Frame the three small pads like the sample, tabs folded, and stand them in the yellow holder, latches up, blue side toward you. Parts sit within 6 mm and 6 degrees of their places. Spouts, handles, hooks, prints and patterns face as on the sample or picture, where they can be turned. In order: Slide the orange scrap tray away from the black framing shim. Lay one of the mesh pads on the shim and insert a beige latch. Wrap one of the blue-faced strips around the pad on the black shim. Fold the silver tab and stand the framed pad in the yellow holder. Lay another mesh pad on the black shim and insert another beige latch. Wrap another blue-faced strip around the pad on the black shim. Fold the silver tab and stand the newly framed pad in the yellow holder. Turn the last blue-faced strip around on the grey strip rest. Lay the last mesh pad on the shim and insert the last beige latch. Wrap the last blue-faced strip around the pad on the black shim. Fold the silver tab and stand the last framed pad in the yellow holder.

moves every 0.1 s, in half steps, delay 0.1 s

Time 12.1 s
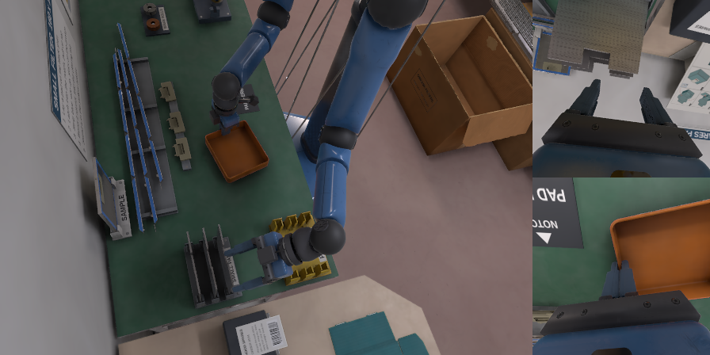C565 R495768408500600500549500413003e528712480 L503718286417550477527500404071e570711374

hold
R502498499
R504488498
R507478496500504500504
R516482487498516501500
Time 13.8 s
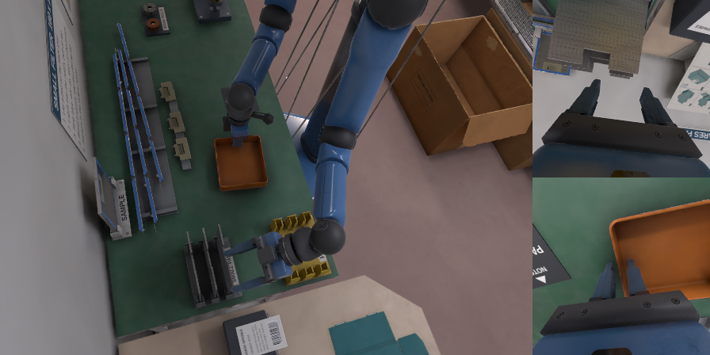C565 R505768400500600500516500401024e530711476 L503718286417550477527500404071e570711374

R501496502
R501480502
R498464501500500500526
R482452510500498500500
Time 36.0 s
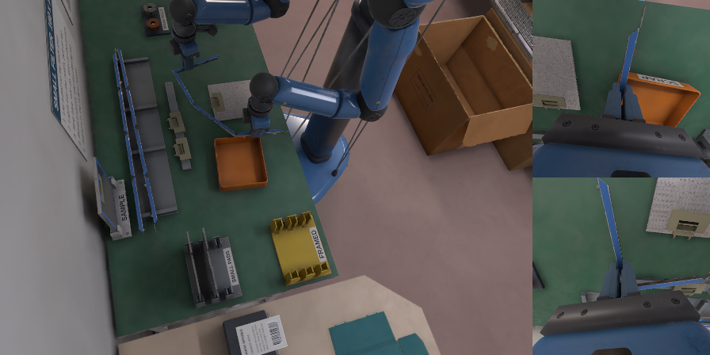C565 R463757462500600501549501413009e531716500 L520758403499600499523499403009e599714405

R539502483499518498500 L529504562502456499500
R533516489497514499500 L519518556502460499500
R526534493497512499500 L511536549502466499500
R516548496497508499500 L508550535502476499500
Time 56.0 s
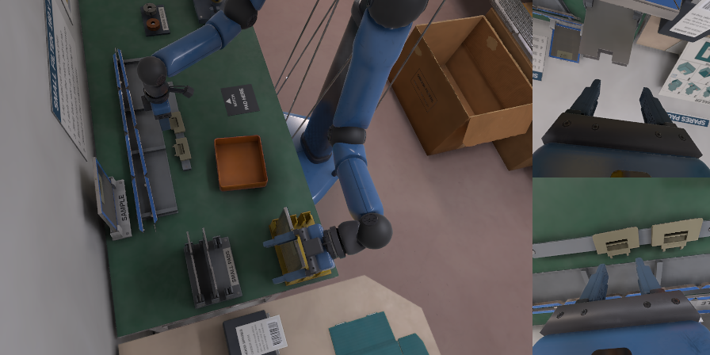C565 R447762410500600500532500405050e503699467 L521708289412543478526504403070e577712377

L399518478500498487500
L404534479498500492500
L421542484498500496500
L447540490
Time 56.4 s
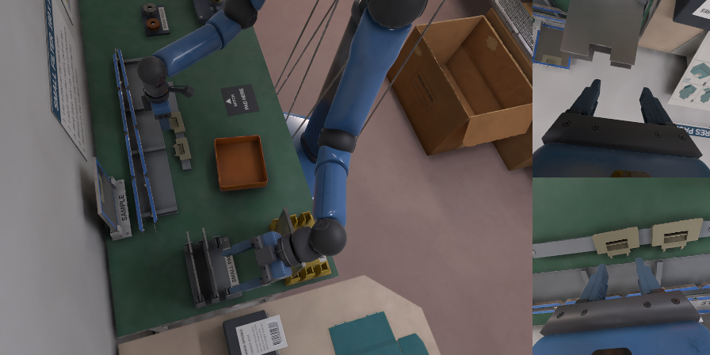C565 R447762410500600500532500405050e503699467 L499713284416550478526501404070e569710371

L472528495497500499500
L490514499
hold
hold
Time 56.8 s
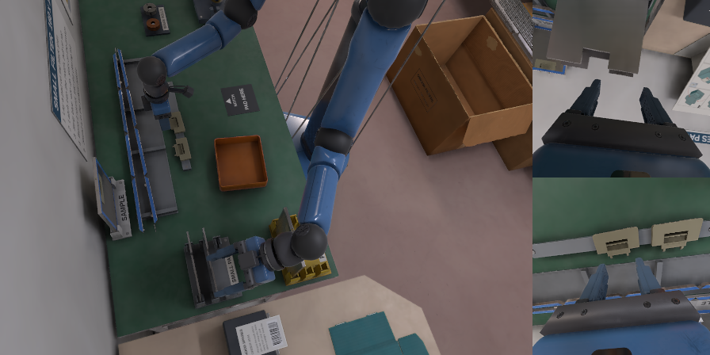C565 R447762410500600500532500405050e503699467 L493718283417550477527500404070e566709370

hold
hold
R499512503501502502500 L497514499
R499526503 L494528501501500502500
R501530502 L492532502
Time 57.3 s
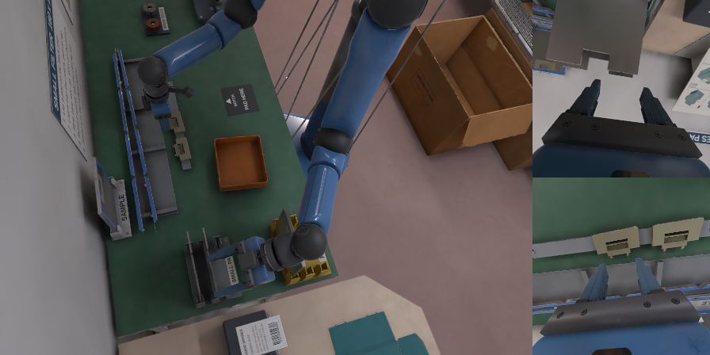C565 R447763410500600500532500405050e503699467 L493719283417550477527500404070e566709370

R500524500 L491530500
R501516502 L493524499
R500510500500500500480 L498516501500500500479
R500506500
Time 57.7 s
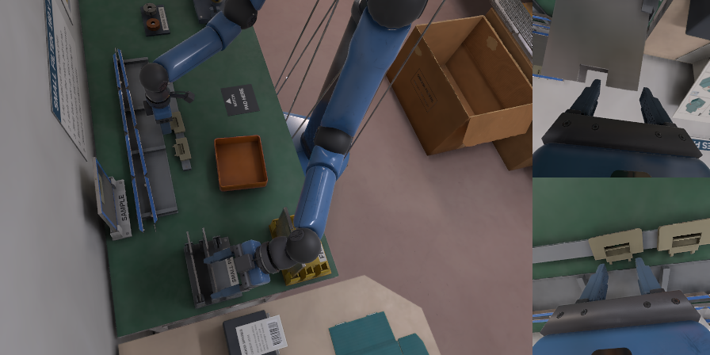C565 R447768411500600500532500405050e503699467 L491726283416550477527500404070e566709371

hold
L500500500
hold
L500500500500500500495
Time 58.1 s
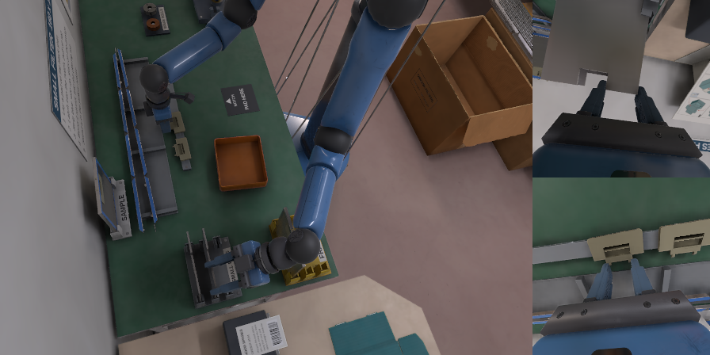C565 R447769411500600500532501405035e502699467 L491727283416550477527500404052e566709371

R501496502500500500493 L500496500
R501480502 L500478500
R503464510 L500454500
R511472544498502501500 L501430502
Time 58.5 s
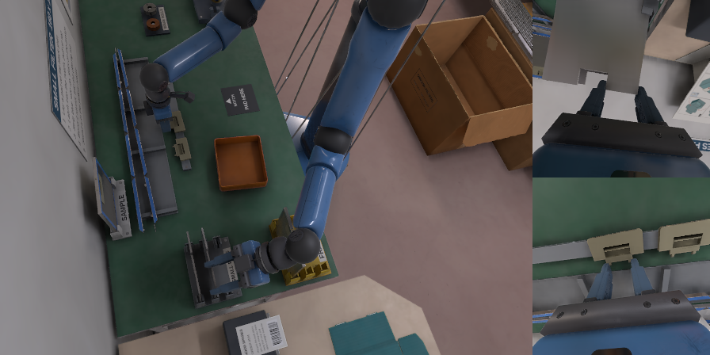C565 R447767411500600500532500405035e503699468 L491725283416550477527500404052e566709371

R519490581 L501420511
R527498604499504503500 L501440547502500492500
R528500610 L501470589505500484500
R527502613501504502500 L502488608507500480500
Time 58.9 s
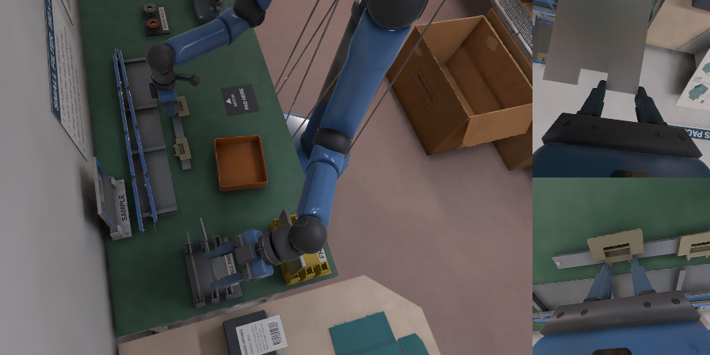C565 R451763426498600499530500405035e511708480 L491711287418552477527500404052e565709371

R526502606501504502500 L503498614507500480500
R521502584501504502500 L503506617507500480500
R515502556 L503510617509500479500
R506502528 L504512619509502479500
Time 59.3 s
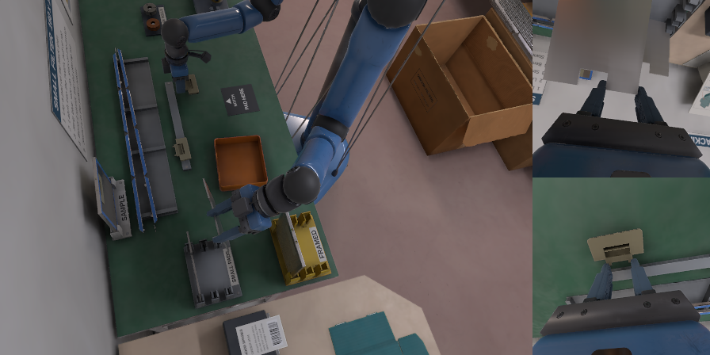C565 R456764448497600499527500404035e523714494 L492709312427565479528501404052e567713384

R502500508500500500500 L504512616507502480500
L504514616507502480500
R500500500 L504516619508502482500
L505518618508502482500
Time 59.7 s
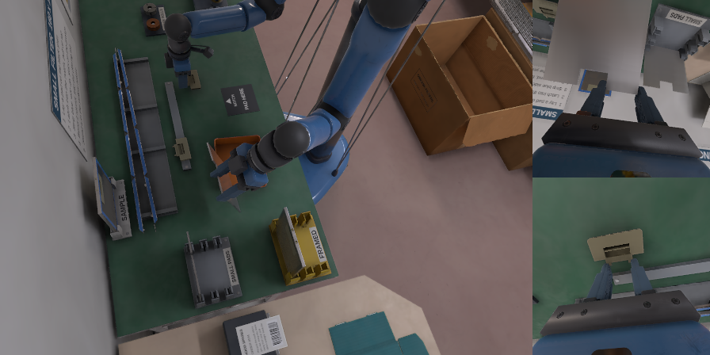C565 R457764451497600499527500404035e525715496 L493712338438576483528502404052e570716396

L505520618508502482500
L505522618507502480500
L504524616506502481500
L503528614507502483500
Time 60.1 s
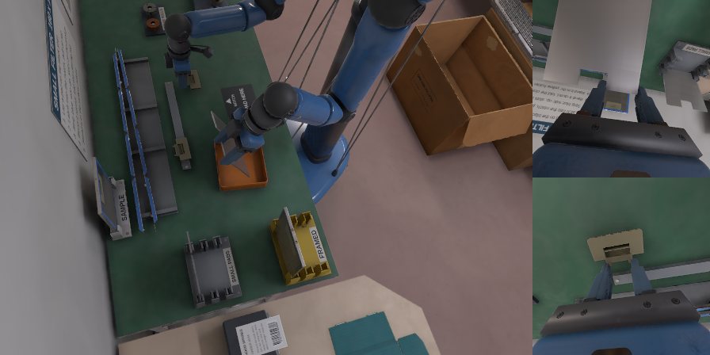C565 R457764451497600499527500404035e525715496 L494716363449585488528503404052e576716404

L503532614507502483500
L505534613505502484500
L505538613506502485500
L504542612506502485500
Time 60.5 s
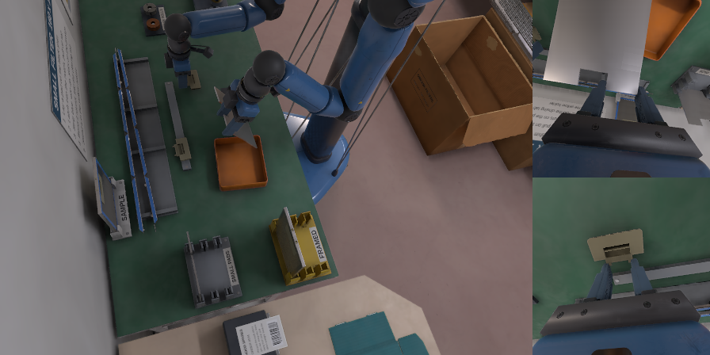C565 R457764451497600499527500404035e525715496 L495722388460591490528502404052e581716405

L504544612503502485500
L503546610503502485500
L501548606503502485500
L497556591505502484500
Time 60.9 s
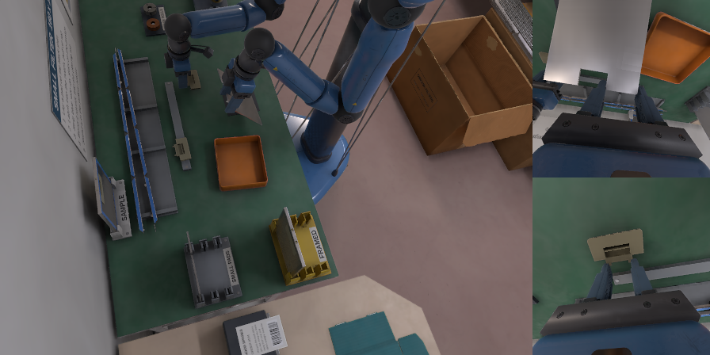C565 R457764451497600499527500404035e525715496 L496731412470595492527501404052e581716404

L492566568506502481500
L481572536506500478500
L472576506506500478500
L467574493507500480500
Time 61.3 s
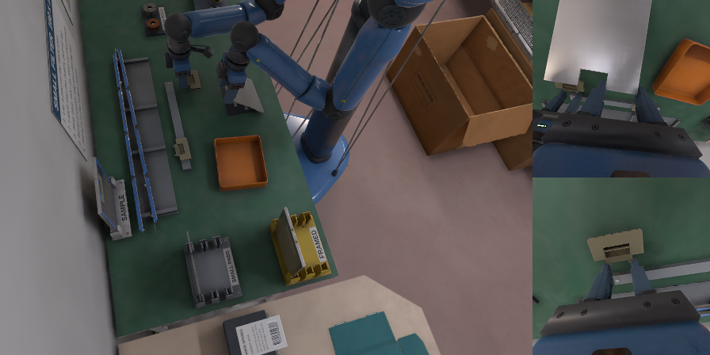C565 R457764451496600499527500404035e525715496 L494745427484599495527499404052e573716406

L467568490505500484500
L475564491503500489500
L483560493503502494500
L489552497500502496500
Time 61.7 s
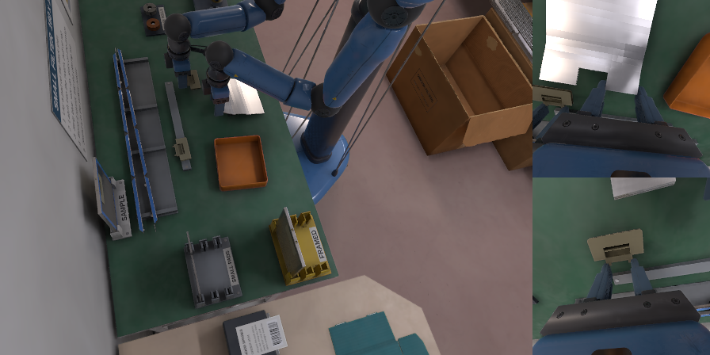C565 R457764451497600499527500404035e525715496 L487761425497600499527500404051e565716407

L492542498499500498500
L497532499500500500500
L500522500
L500512500
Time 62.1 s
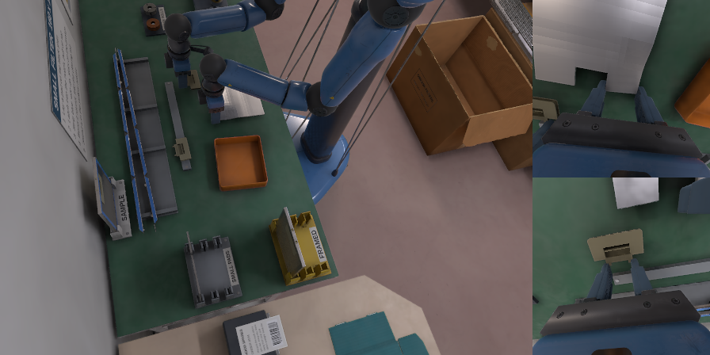C565 R457764451497600499527500404035e525715496 L485771425500600500527500404051e563715408

L502504499500500500507
hold
hold
hold
hold
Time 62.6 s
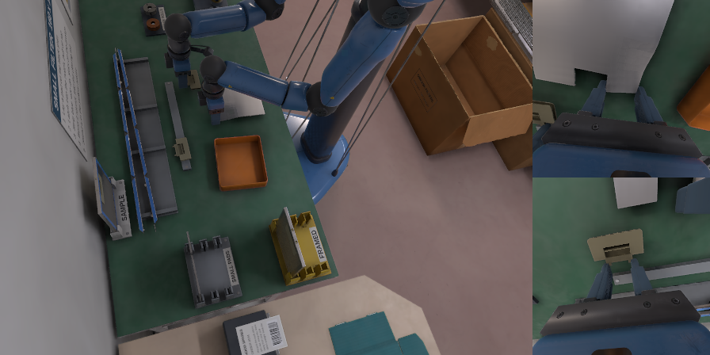C565 R457764451497600499527500404035e525715496 L485772425500600500527500404050e563715408

hold
L500500500
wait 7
L500500500500500500518
hold
hold
hold
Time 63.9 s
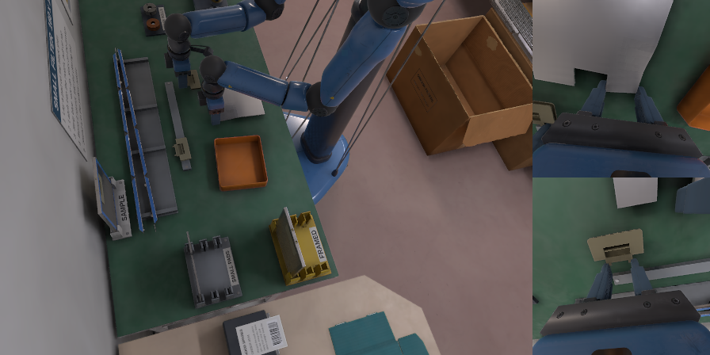C565 R457764451497600499527500404035e525715496 L485772425500600500527500404057e563715408

hold
hold
L500496500
L500480500
L503468501500502500460
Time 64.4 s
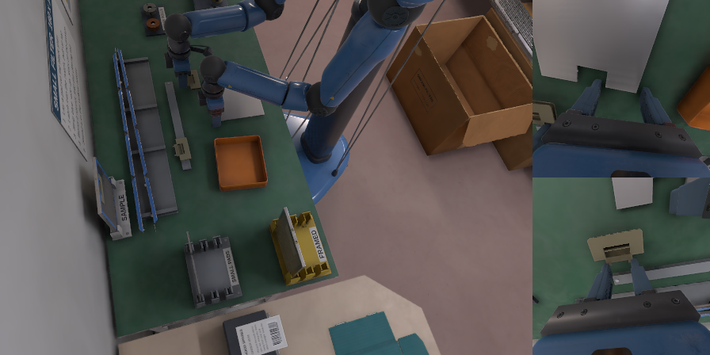C565 R457764451497600499527500404035e525715496 L485772425500600500527500404068e563715408

L515478506500506504460
L529494511500512509460
L546500521500522513500
R503500496 L564500529499532519460
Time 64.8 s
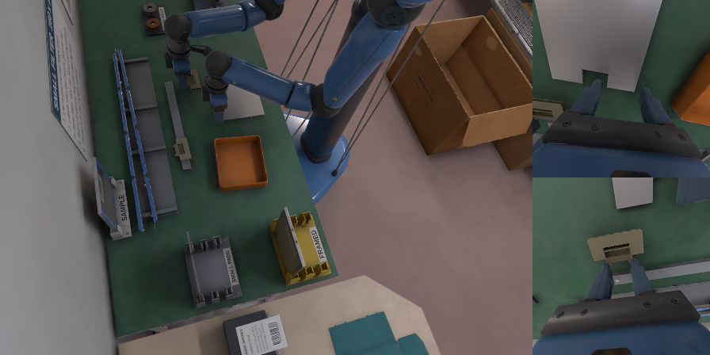C565 R457764451497600499527500404035e525715496 L488767426497600500522501402065e568716407

R512504480 L576498534499538523473
R520508462501502502500 L582498537500540525500
R529512441499504503500 L578500535501538522500
R533516432 L566500530501532518500
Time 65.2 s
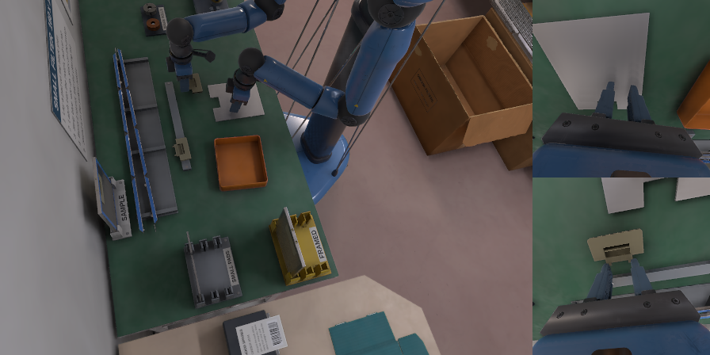C565 R459765447496600499526500404035e525715495 L504767433480598502495501400024e588716400

R530516438498502501500 L548502521500524513500
R521516452498502501500 L528508514500514509500
R512518475 L511514508502506504500
R503520494 L504516503
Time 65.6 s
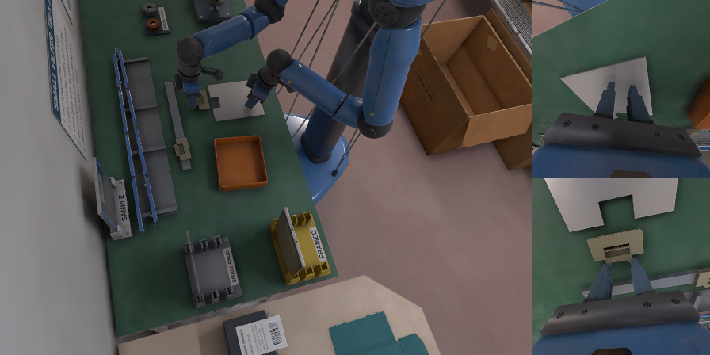C565 R466768434495600499524500403035e525714491 L515768438470595507476500403024e599713390

R501512502500500500500 L501510502500500500500
hold
hold
hold
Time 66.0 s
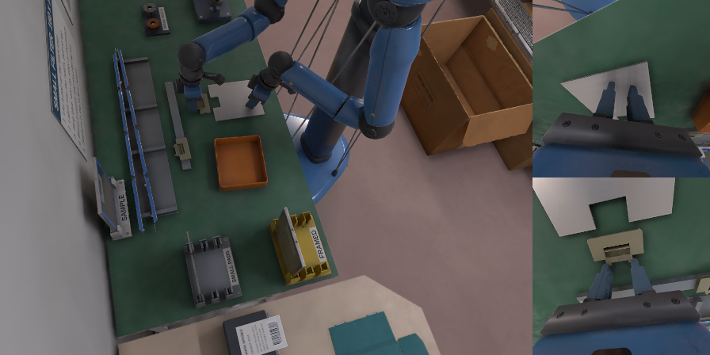C565 R466771433495600499524500403035e525714491 L516769439470595508475500403024e600712390

hold
R506500499499500503500
R512500500498500505500
R518500504498500505500
R519502506497500504500
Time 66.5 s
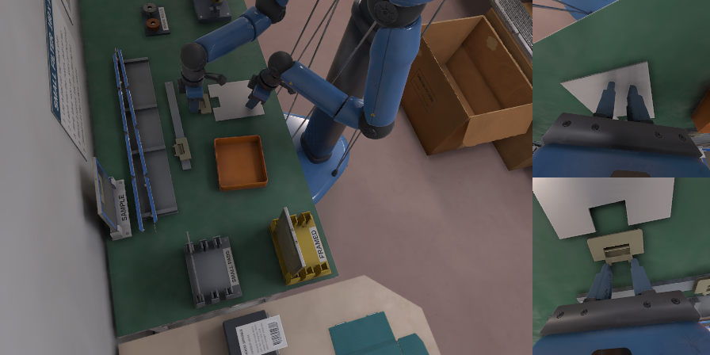C565 R467771433493600499524500403035e527714492 L516769439470595508475500403024e600712390

R524502507
R529502507
R532504508
R532502508
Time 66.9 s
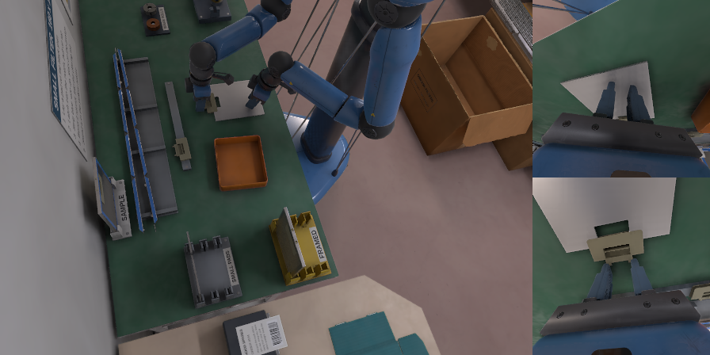C565 R473771435491600498524500403035e531715496 L516769439470595508475500403024e600712390

R526500506
R518500504
R511500503
R503500501
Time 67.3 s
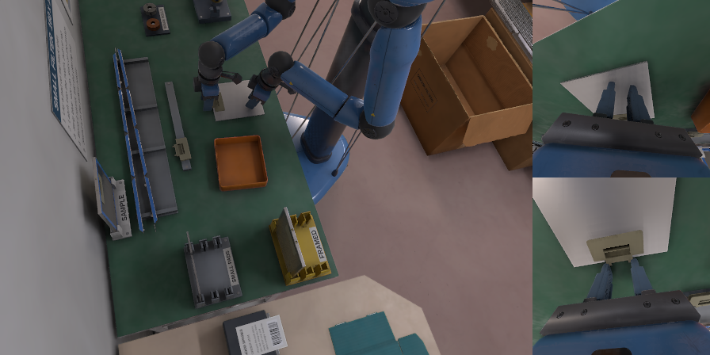C565 R479772436491600498524500403035e535716499 L516769439470595508475500403024e600712390

hold
hold
R500500500
hold
hold
R500500500500500500511
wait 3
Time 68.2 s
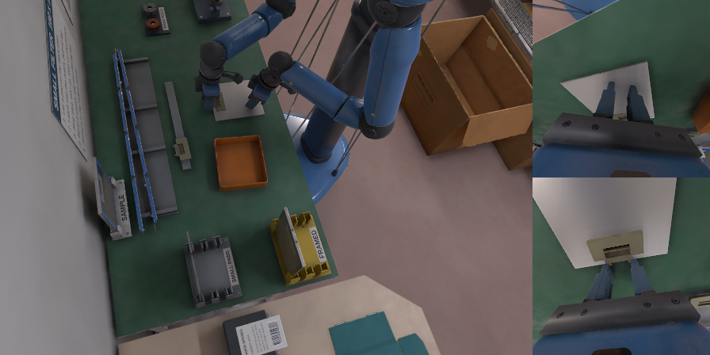C565 R479772436491600498524500403035e535716499 L516769439470595508475500403024e600712390

hold
hold
R497490499500500500472 L501494497
R491470500500498500500 L503474496499502498500
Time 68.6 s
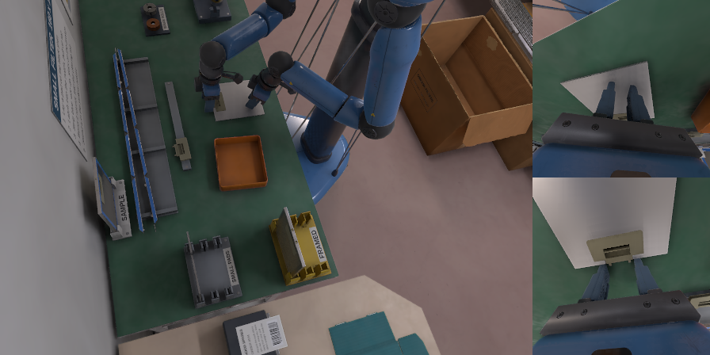C565 R479771436491600498524500403046e535716499 L516769439470595508475500403024e600712390

R473464505502486499500 L487462480499508498500
R450474513502468499500 L459470450496516497500
R431486520502452499500 L436480428494522494500
R415490524504442498500 L426484419493526492500
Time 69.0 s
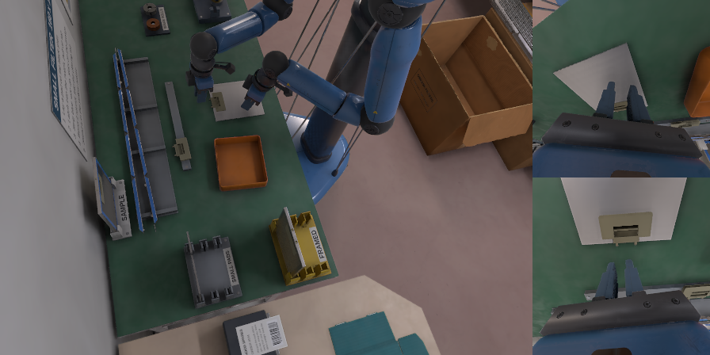C565 R471765438492600497541500409018e532716497 L510763431472596509467499406024e600713393

R409490525504438500500 L422486415493528495500
R409488525504438500500 L422488412493530495500
R409488525504438500500 L424488412492530493500
R409488525504436498500 L424490412492528493500
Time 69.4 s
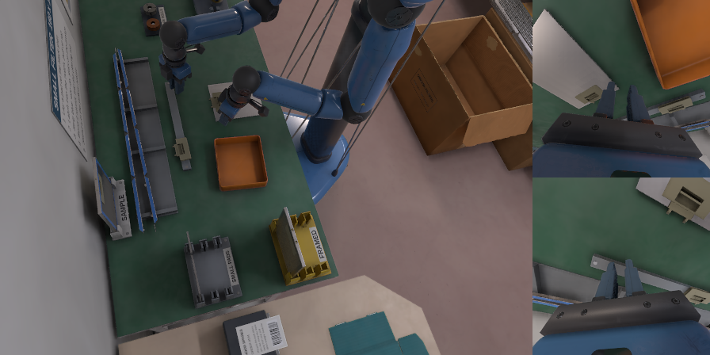C565 R451763443495600497577502437018e521713492 L493760412479597510447497415024e587716404

R409488525504436498500 L426492411492528493500
R409488525504438500500 L426494411492528493500
R410488527504438500500 L426496411492528493500
R410488527504438500500 L427496408492528493500
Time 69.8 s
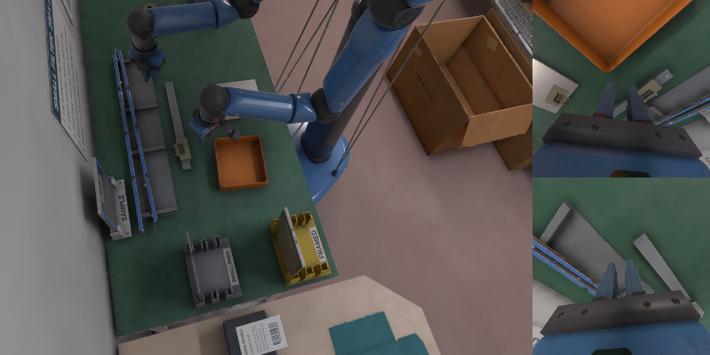C565 R431761449498600498598501480018e505708487 L477758393486599508430496429024e565716402

R416488525504440500500 L429498407492528493500
R423488522502444499500 L429500409492528493500
R441500517502458499500 L429500409492528493500
R465518510501476502500 L429500407492528493500
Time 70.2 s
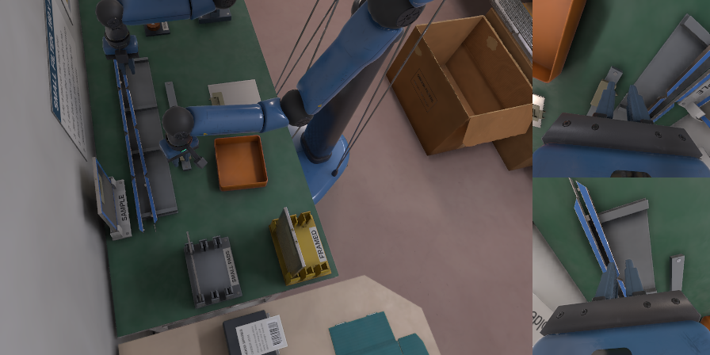C565 R413758454500600499597500523018e488698484 L461759372494600505416498446024e543709394

R485522506501488502500 L432500409493528495500
R496510502 L435500415493526495500
L446506431494522497500
R502500499 L467520456495514498500
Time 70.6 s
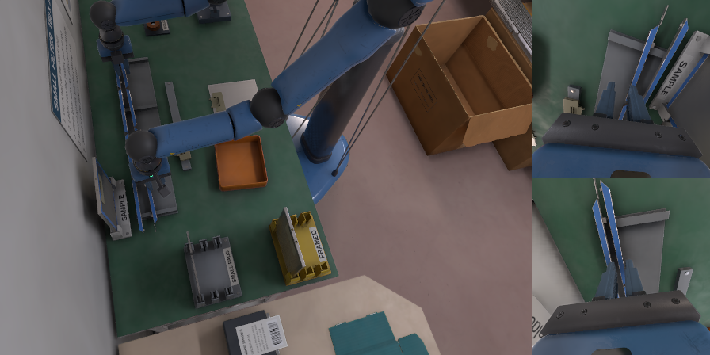C565 R409762455500600500595500531018e484694484 L446759353499600502406500465024e523695383

L484526479497506499500
hold
L498502501
hold
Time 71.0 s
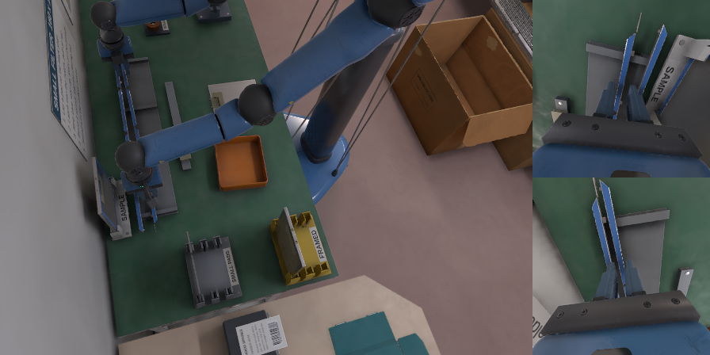C565 R409762455500600500595500531018e484694484 L443763348500600500405501469024e515686378

hold
hold
R504500503500502500506 L500510504
R508502502 L501520506498502501500
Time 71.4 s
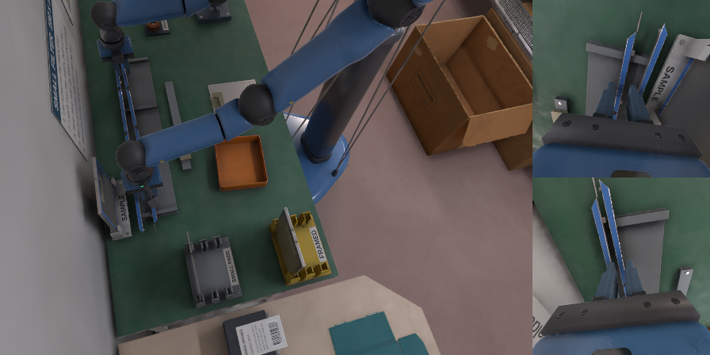C565 R410762455500600500595500531018e484694484 L443763348500600500405500469024e515686378

R509502504500502500500 L501520506
R508500502500504500500 L501516502
R505500502 L500508500
hold
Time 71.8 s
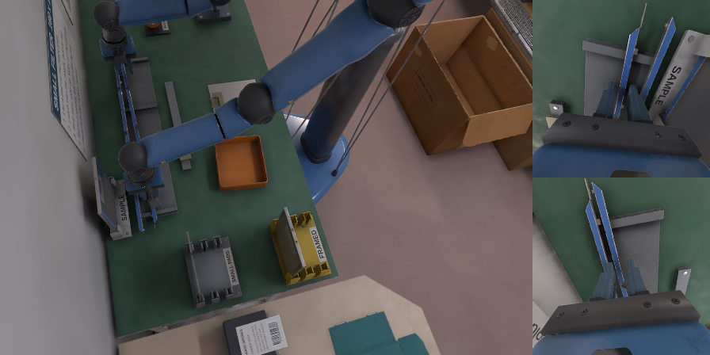C565 R411762456500600500596500528024e486695484 L443767349500600499405500470024e514686379

hold
L502500499500500500476
hold
hold
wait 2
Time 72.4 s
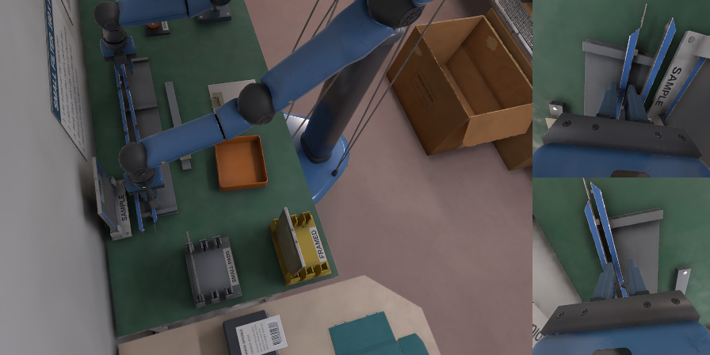C565 R411762456500600500596500528024e486696485 L443767349500600499405500470011e514686379

hold
hold
L500500500500504500500
hold
hold
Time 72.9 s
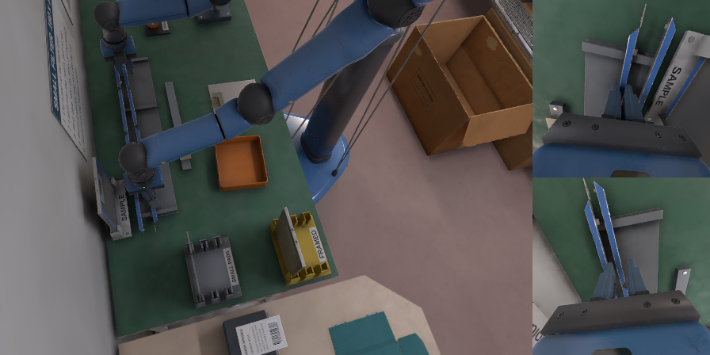C565 R411762456500600500596500528024e486696485 L443767349500600499404500471009e514686379

hold
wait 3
R501508502
R500516504500498500500
R499518503
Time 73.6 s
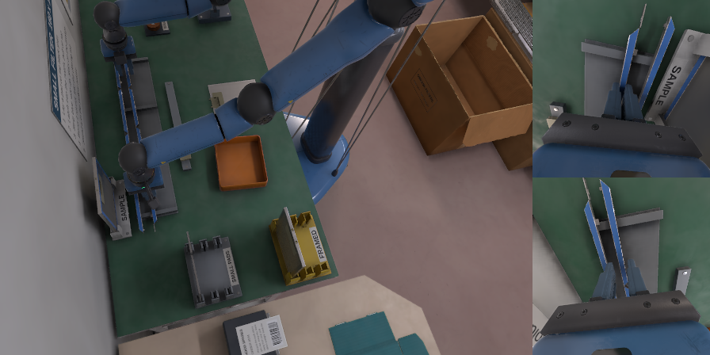C565 R411763456500600500596500528024e486696485 L443767349500600499404500472009e514686379

R500514500
R502508499
R500502500
hold
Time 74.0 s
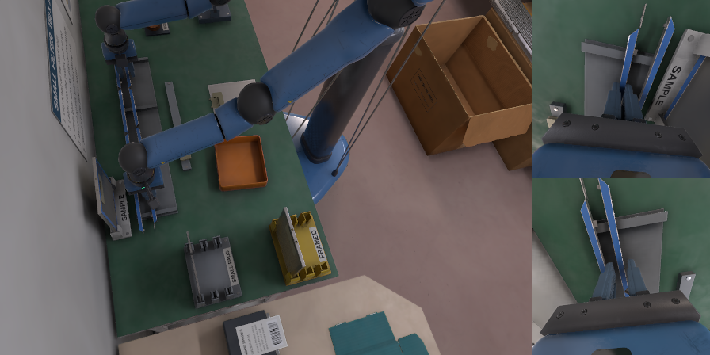C565 R411766456500600500596500529024e485695485 L443767349500600499404500472009e514686379

R500500500500500500476
hold
hold
hold
hold
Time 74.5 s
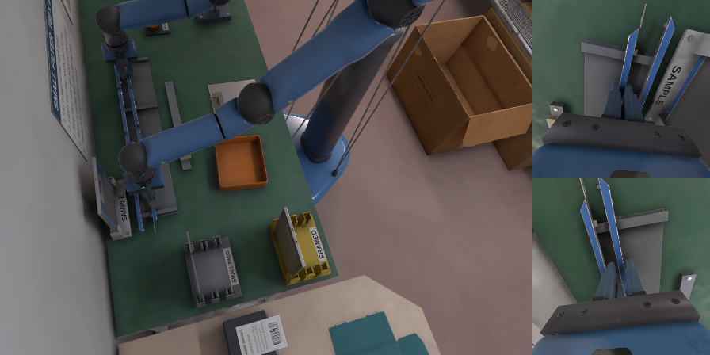C565 R411766456500600500596500529011e485695485 L443767349500600499404500471009e514686379

hold
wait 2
R503476501500502500500 L501478502
R504456503 L504456503502498499500
R507454501500506500500 L511452503502494499500
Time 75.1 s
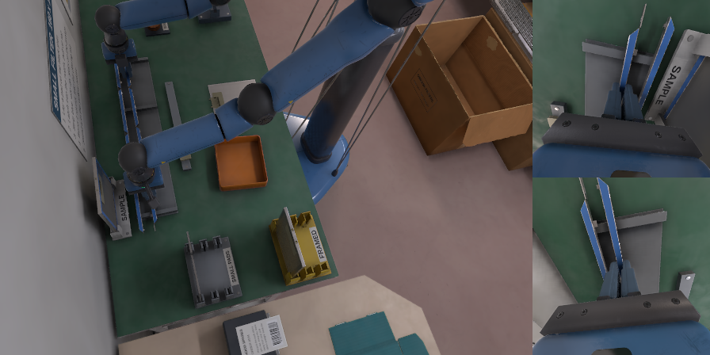C565 R411765456500600500596500528009e486696485 L443766349500600500404500472009e515687379

R513464502500512500500 L522464506502488499500
R528480505500524500500 L544480514500478500500
R543494508500538500500 L568494524500468500500
R553500510500546500500 L584500532500460500500
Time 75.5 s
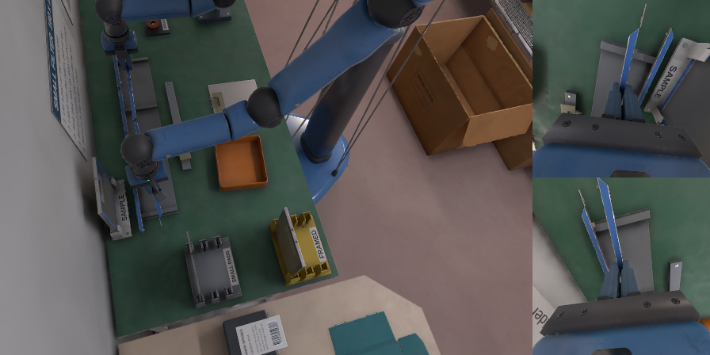C565 R415757457500600500598500519009e490699486 L448758351500600500407500462009e522694382

R557500508499548498500 L591500537502456499500
R559500504499550498500 L593500540502456499500
R558500502499550498500 L591500541502456499500
R557502501499548498500 L588502545502456499500
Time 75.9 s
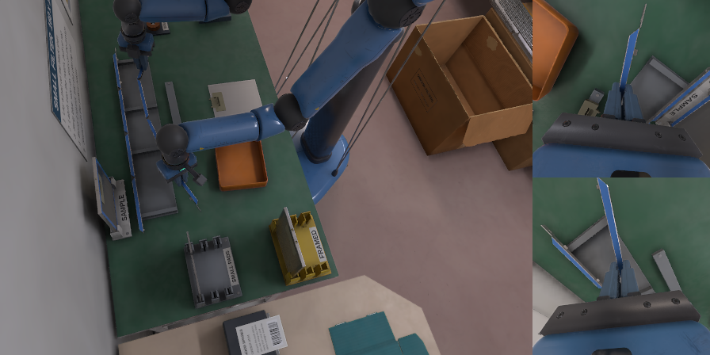C565 R427757458500600500599501483009e500706489 L468758359500600500424500435009e541708389

R556502499500548500500 L590502549502454499500
R558500498500548500500 L591502553500452500500
R560500497500548500500 L590500556500452500500
R560500497500546500500 L589500558502452499500
